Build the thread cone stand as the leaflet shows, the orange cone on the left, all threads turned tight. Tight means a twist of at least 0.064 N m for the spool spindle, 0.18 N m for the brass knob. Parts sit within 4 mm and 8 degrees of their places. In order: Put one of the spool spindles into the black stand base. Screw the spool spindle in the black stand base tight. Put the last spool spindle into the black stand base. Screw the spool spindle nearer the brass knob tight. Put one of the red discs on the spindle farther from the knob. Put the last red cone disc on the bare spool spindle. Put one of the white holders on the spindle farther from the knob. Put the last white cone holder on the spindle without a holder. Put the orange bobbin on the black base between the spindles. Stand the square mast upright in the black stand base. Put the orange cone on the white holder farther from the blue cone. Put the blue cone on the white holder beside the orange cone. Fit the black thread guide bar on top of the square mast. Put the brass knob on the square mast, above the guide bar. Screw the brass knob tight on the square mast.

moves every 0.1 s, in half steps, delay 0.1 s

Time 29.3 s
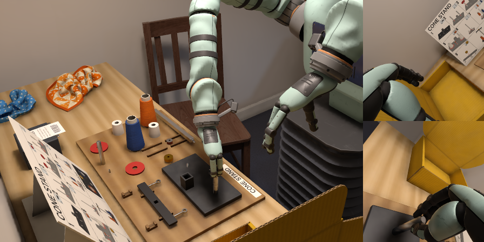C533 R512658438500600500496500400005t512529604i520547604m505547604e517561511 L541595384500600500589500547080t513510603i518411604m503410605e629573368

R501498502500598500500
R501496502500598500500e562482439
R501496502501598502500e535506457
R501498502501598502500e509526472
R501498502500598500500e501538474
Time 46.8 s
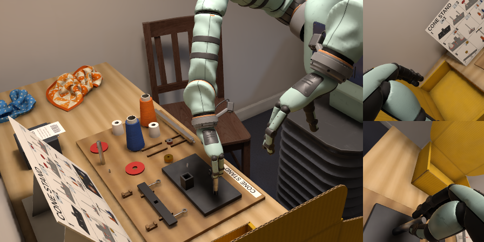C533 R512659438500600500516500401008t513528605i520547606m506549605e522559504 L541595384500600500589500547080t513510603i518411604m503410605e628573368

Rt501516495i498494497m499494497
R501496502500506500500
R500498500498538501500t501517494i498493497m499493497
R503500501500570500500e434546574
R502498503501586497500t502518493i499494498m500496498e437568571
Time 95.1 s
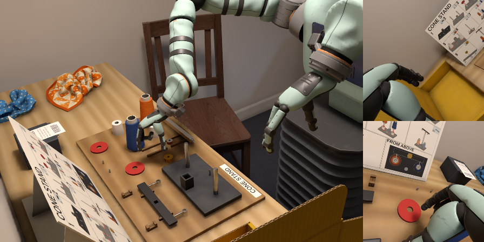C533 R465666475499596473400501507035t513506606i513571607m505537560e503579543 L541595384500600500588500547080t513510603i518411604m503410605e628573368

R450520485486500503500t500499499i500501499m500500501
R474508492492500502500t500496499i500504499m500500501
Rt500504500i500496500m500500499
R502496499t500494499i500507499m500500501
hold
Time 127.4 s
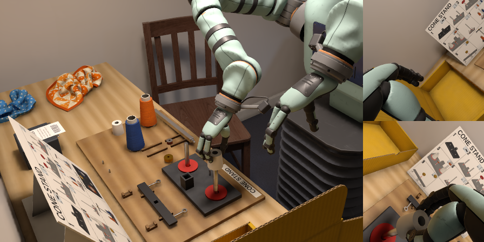C533 R512645437500600500419500441028t513518604i520559605m505559605e512568516 L541595384500600500589500547080t513510603i518411604m503410605e629573369

R500498504
hold
hold
hold
R500498504
hold
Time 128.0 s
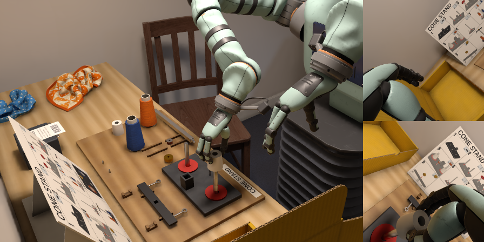C533 R512645437500600500419500441028t513518604i520559605m505559605e511569516 L541595384500600500589500547080t513510603i518411604m503410605e629573369

R500496504
hold
hold
hold
R500514504
R501532506
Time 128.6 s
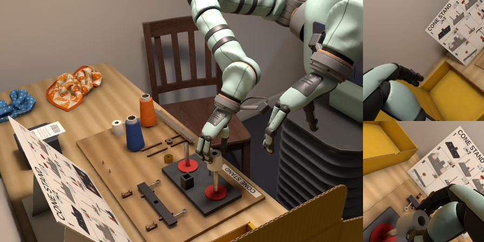C533 R512645438500600500419500441028t513518604i520559605m505559605e511569517 L541595384500600500589500547080t513510603i518411604m503410605e629573369

R500548504
R499558503e497540483
R502562503
R500562504
R499550503
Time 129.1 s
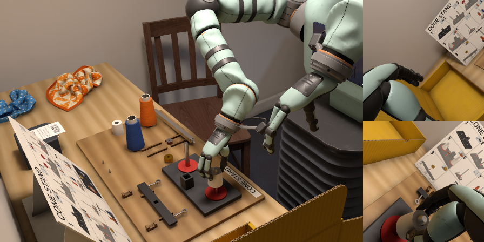C533 R512661438500600500419500441028t513518604i520559605m505559605e510578514 L541595384500600500589500547080t513510603i518411604m503410605e629573369

R499532503
R500514504
hold
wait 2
Rt500505499i500498500m500497500
Rt500501500i500500501m500500501
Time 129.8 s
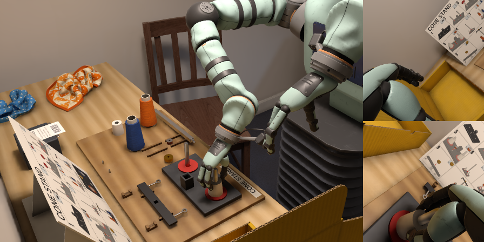C533 R512668438500600499419500441028t513518604i520559605m505559605e510584512 L541595384500600500589500547080t513510603i518411604m503410605e629573368

Rt500499500i500501500m500501500
R499500503500498500500t500498500i500502500m500502500
Rt500498500i500502499m500502499
R502494503500502500500t500497500i500503500m500503500
R502474503t500492500i500508500m500508500
R502454503t499493500
R504440502t499495500m500506500
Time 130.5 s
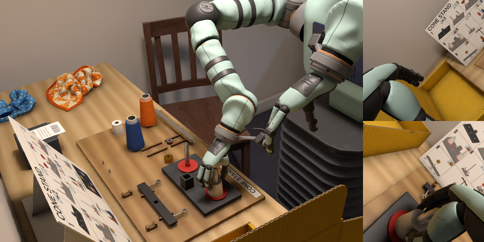C533 R511666438500600500419500442037t513514605i520564605m505564605e510583513 L541595384500600500589500547080t513510603i518411604m503410605e629573369

R501434502
R501442502i500501500e505460509
R501456502e506468503
R501476502
hold
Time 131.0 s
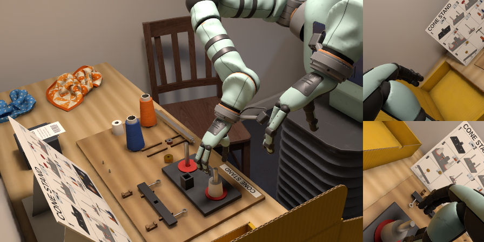C533 R512651438500600500419500442048t513509604i520569605m505569605e511572515 L541595384500600500589500547080t513510603i518411604m503410605e629572369

hold
hold
R480494525500498500500t500498500i500503500m500502500
R459494549500496500500
R441494566500496500500i500502500
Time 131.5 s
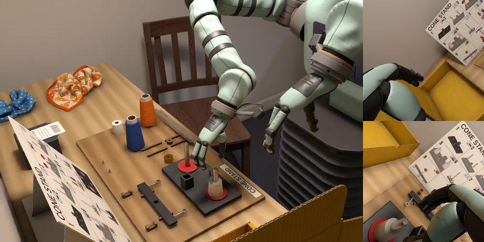C533 R510651440500600500419500441049t513508604i520570605m505570605e510571518 L541595384500600500589500546080t513510603i518411604m503410605e629572369

R433494575500496500500
R429492577500496500500
R429492577500494500500e491498581
R428492576e497494580
R428494576501496502500e500500573
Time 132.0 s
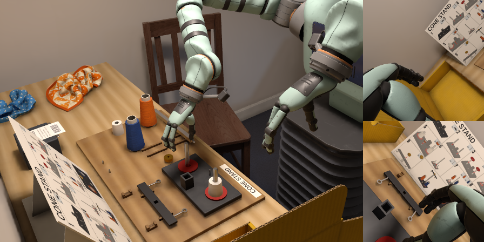C533 R489649461500600500422500437052t512507604i520572605m505571605e505571541 L541595384500600500589500546080t513510603i518411604m503410605e629573368

R430494575501496502500e505502569
R431494576500496500500e507504565
R429494577500496500500e508504555
R428496576500494500500e509504548
R428496576e509504541 Le495506499
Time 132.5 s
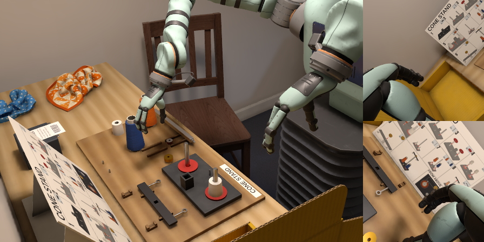C533 R469649482500600500425500434052t512507604i520572605m505571605e506571560 L541595384500600500589500546080t513510603i518411604m503410605e629573368

R429496577501496502500e507508533
R431496576501494502500e506514531
R430496575
R430506575501496502500
R433520573501494502500
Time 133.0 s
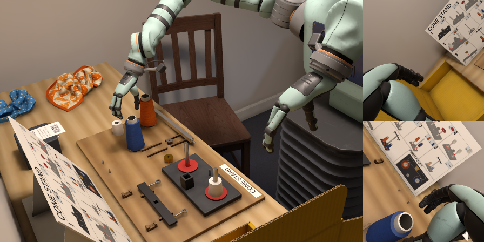C533 R449649503500600500428500431052t512507604i520572605m505571605e509574570 L541595384500600500589500547080t513510603i518411604m503410605e629573368

R438540565498494501500
R448556558498494501500
R460552543501496502500
R473540529
R488520516501498502500
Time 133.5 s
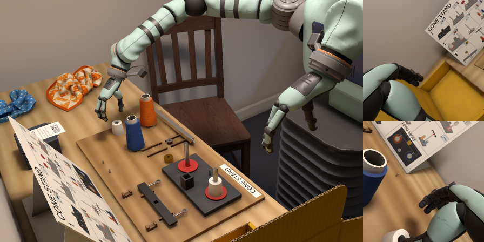C533 R433661518501600499431500427052t512507604i520572605m505571605e507590572 L541595384500600500589500547080t513510603i518411604m503410605e629573368

hold
hold
hold
R502496499
hold
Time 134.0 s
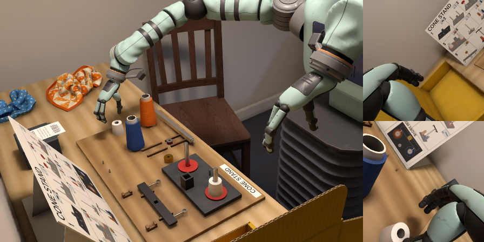C533 R432663519500600500432500427052t512507604i520572605m505571605e507593571 L541595384500600500589500547080t513510603i518411604m503410605e629573368

R507508505500502500500t500505500i500495500m500495500
R519528512500506500500i500498500m500498500
R521538513t500502500i500498500
R512540509t500501500i500499500m500499500
R504530502t500505500i500497500m500497500e494518485
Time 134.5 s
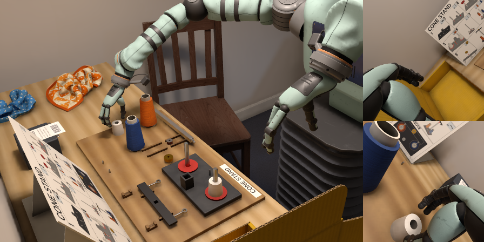C533 R435670521500600500430500429046t513510605i520569605m505569605e507594573 L541595384500600500589500547080t513510603i518411604m503410605e629573368

Rt500501500i500499500m500499500e496506489
R502498499501502502500t500505500i500497500m500498500
Rt500499500i500499500
Rt500504500i500495500m500495500
Rt500504500i500495500
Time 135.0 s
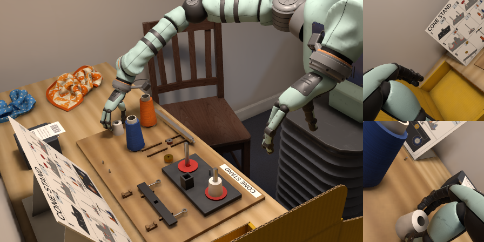C533 R435673521500600500429500429040t513513605i520566605m505566605e507596572 L541595384500600500589500547080t513510603i518411604m503410605e628573368

Ri500495500m500495500
Rt500504500i500495500m500495500
Rt500504500i500495500m500495500
Rt500499500i500495500m500495500
Rt500502500i500499500m500499500
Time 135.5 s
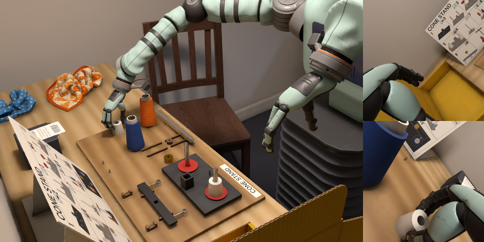C533 R435673521500600500429500429030t513517605i520559606m505560605e507596572 L541595384500600500589500547080t513510603i518411604m503410605e628573368

Rt501508498i499498499m500499499
Rt501513497i499497499m500498499
Rm500496499
Rt501511498i499494499m500494499
Rm500494498
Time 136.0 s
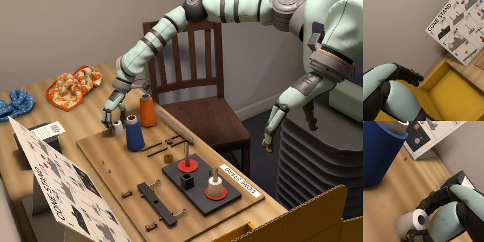C533 R435673521500600500429500429028t513519604i520560605m505560605e507596572 L541595384500600500589500547080t513510603i518411604m503410605e628573368

hold
hold
hold
hold
R503496498
hold
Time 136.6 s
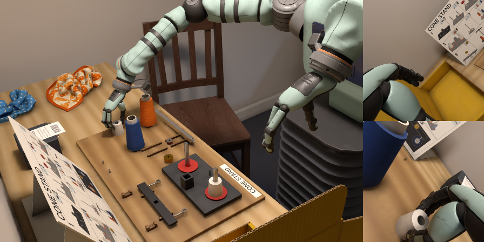C533 R435673521500600500429500429028t513518604i520559605m505559605e507596572 L541595384500600500589500547080t513510603i518411604m503410605e628573368

R503496498
hold
hold
R503486501
R504474500
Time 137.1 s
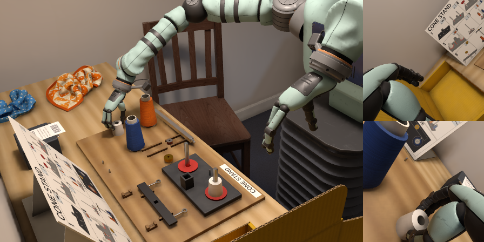C533 R435673521500600500429500429028t513518604i520559605m505559605e507596572 L541595384500600500589500547080t513510603i518411604m503410605e628573368

R506462499
R513450495
R532438487
R552436477
R570446469
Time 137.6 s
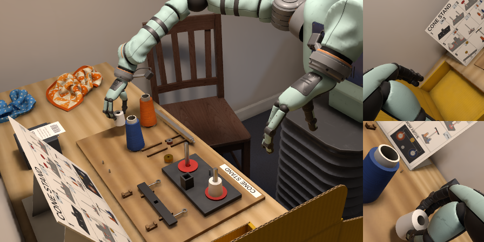C533 R438662519499600500429500429028t513518604i520559605m505559605e508587575 L541595384500600500589500547080t513510603i518411604m503410605e628573368

R582460462
R590472460
R593478456
R590480451
R587480446
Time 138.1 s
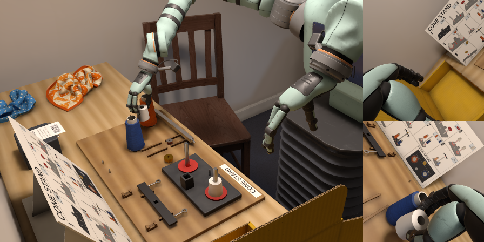C533 R460652509499600500429499429028t513518604i520559605m505559605e513573580 L541595384500600500589500547080t513510603i518411604m503410605e628573368

R579482437e491488475
R567482427t500511498e482488457
R557480419e478488446
R550480414499500498500
R547480413
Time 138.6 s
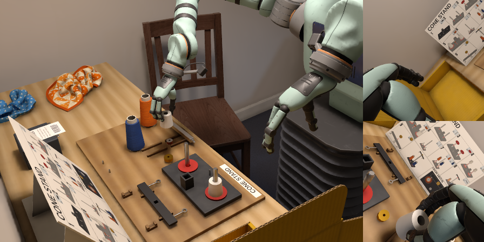C533 R481647488499600500429499429028t513518604i520559605m505559605e510570572 L541595384500600500589500547080t513510603i518411604m503410605e628573368

R546480416
R541482423
R536486434
R525500456
R515512478
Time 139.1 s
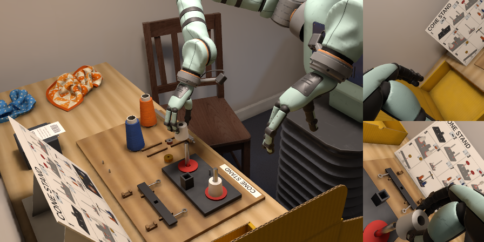C533 R492643467499600500429500430028t512518604i520559605m505559605e506568553 L541595384500600500589500547080t513510603i518411604m503410605e628573368

R505510493
hold
hold
hold
hold
hold
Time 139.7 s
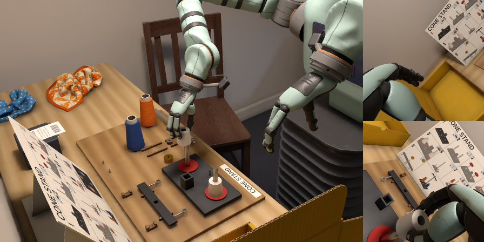C533 R493645465500600500429500430028t512518604i520559605m505559605e505570550 L541595384500600500589500547080t513510603i518411604m503410605e628573368

R502498503
R500498504
hold
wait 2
R506512506
R510528510e496512498
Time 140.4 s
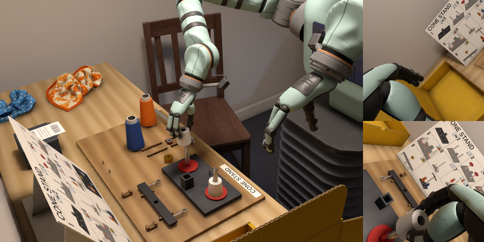C533 R492646465500600500429500429028t512518604i520559605m505559605e505570550 L541595384500600500589500547080t513510603i518411604m503410605e628573368

R507544508
R502558503
R501566502
R501564502
R501550502
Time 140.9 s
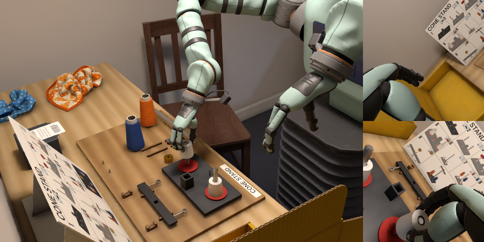C533 R493658466500600500429500429028t512518604i520559605m505559605e503579548 L541595384500600500589500546080t513510603i518411604m503410605e629573368

R502532503
R501514502
hold
R501500502
hold
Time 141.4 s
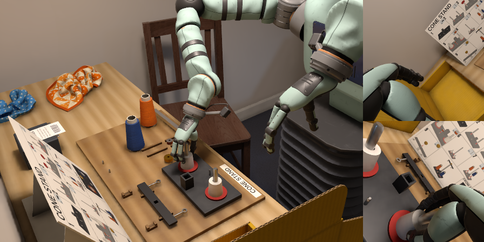C533 R493668466500600500429499430028t512518604i520559605m505559605e502585547 L541595384500600500589500547080t513510603i518411604m503410605e629573368

Rt501509498i500496499m500497499
R501498502500502500500t500503500i500499500m500499500
Rt500499500i500501500m500501500
R501500502500500500500t500499500i500502500m500501500
R501500502500498500500t500498500i500502500m500502500
Rt500498500i500503500m500503500
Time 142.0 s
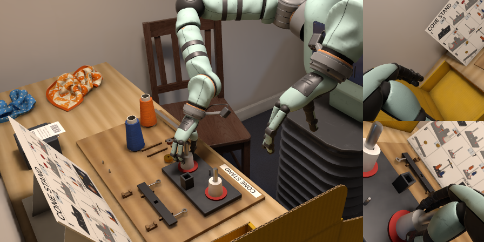C533 R493668466500600500429500430031t512516605i520560605m505560605e502585547 L541595384500600500589500547080t513510603i518411604m503410605e628573368

R504492502500502500500t500495500i500506500m500506500
R504476502t500492500i500508500m500508500
R501456502500500500500t500494500e504466502
R501440502500498500500m500504500e506454503
R503432501t501499500e508452507
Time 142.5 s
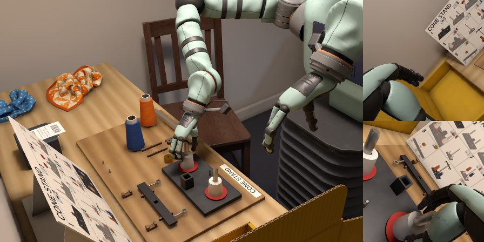C533 R493665467500600500428500430043t512511605i520567605m506567605e503582547 L541595384500600500589500547080t513510603i518411604m503410605e629573368

R501442502
R501456502
R502476503
hold
R501498502
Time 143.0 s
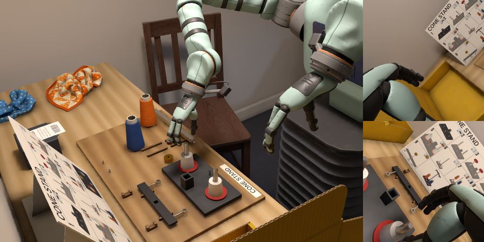C533 R494651466500600500429499430048t513509605i520569605m506569605e505572550 L541595384500600500589500547080t513510603i518411604m503410605e628573368

hold
R499498505t500503500i500497500m500498500
R490506527500504500500t500505500i500495500m500495500
R480514550500508500500t500505500
R472520571500510500500t500501500i500499500m500500501
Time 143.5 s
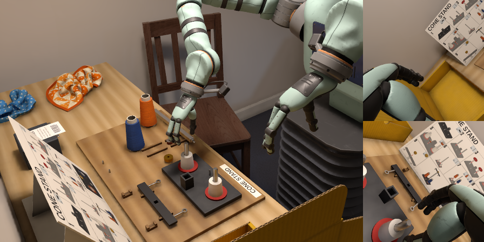C533 R493651467500600500429500430046t513510605i520568605m506568605e505573552 L541595384500600500589500547080t513510603i518411604m503410605e628573368

R464524585500510500500t500505500i500498500m500498500
R461526589500510500500t500501500e512514562
R463528588500512500500t500503500e516508560
R464532583500512500500t499500500
R468536573500510500500
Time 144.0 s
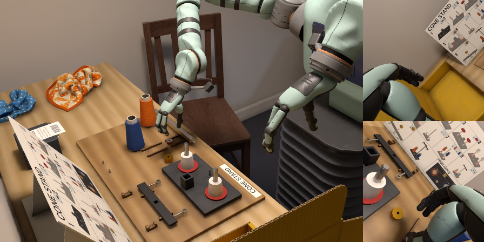C533 R482659491500600500421500438036t513515605i520564605m505564605e508576569 L541595384500600500589500547080t513510603i518411604m503410605e628573368

R482544545500508500500
R496544516
R501526502
R502506499
hold
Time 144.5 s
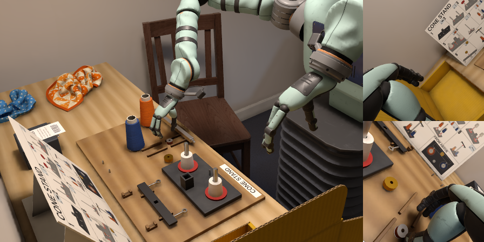C533 R477670501500600500418500443036t512515605i520563605m505564605e509583575 L541595384500600500589500547080t513510603i518411604m503410605e628573368

hold
hold
hold
R500496500
hold
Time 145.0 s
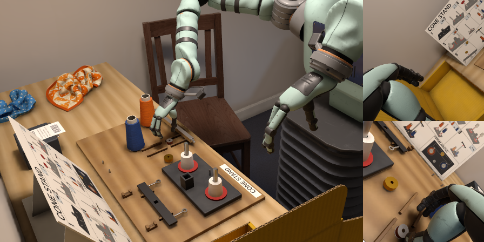C533 R478670501500600500418500443036t512515605i520563605m505564605e509583575 L541595384500600500589500547080t513510603i518411604m503410605e628573368

R502496499
hold
hold
hold
R508514507500490500500t500505500i500496500m500495500
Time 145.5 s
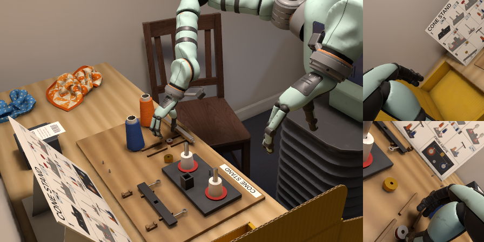C533 R477670501500600500418500443036t512515605i520563605m505564605e508583574 L541595384500600500589500547080t513510603i518411604m503410605e628573368

R515532510501482502500i500498500m500498500
R511538507501488502500t500502500i500498500
R505534504500496500500t501502500i500498500m500499500
R503520501t501506498i500496499m500497499
Rt500501500i500499500m500499500
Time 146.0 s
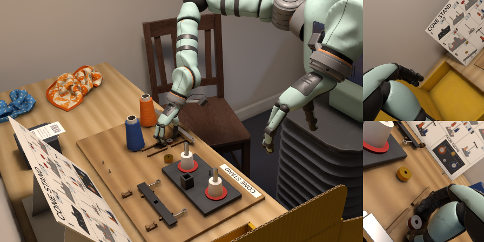C533 R479678502500600500423500436030t512518605i520561605m505561605e508588575 L541595384500600500589500547080t513510603i518411604m503410605e628573368

Rm500499500
Rt500500501i500498501m500499501
Rt500504500i500495500m500496500
Rt500505500i500494500m500495500
Rt500505500i500493500m500495500
Rt500504500i500494500m500495500
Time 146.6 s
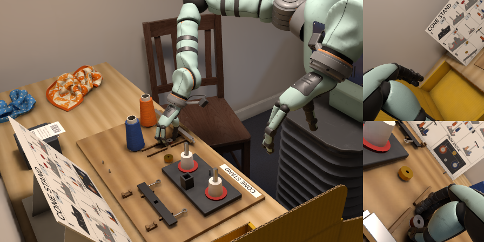C533 R479678502500600500423500436020t513523605i520555605m505557605e508588575 L541595384500600500589500547080t513510603i518411604m503410605e628573368

Rt500501500i500498500m500495500
Rt500500499i500500499m500495500
Rt500505499i499496499m500499500
Rt501510498i499494499m500499499
Rt501508498i499496499m500500499
